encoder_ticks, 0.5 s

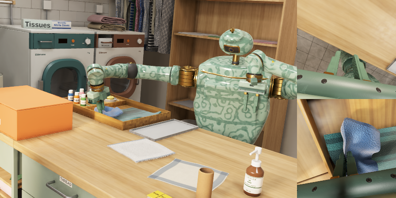R joints 99 89 -84 77 -137 135 -126, 368 -614 36, -22 12 -97, -88 41 25, 5. L joints 117 31 -77 111 157 -132 121, 433 107 173, 1 1 -100, -19 -98 -1, 30. Torso joints 227. Base. Camera 2073 133 545, -93 -28 -22, -30 95 8
3178,3057,1097,2928,491,3585,615,5,3384,2398,1172,3305,3838,543,3427,30,227,0,0,2048

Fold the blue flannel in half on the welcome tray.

3167,3051,1107,3000,523,3561,710,5,3384,2398,1172,3305,3838,543,3427,30,227,0,0,2048
